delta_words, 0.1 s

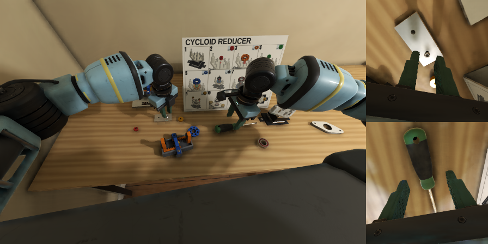R 206 408 290, 0 100 0, -20 0 98, 56. L -73 425 344, 0 100 -1, 65 1 76, 24. Base. Camera 465, 0 82 57, 100 0 0

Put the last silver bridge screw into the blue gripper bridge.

R right 0 tipaway 0 L down 11 B500500500
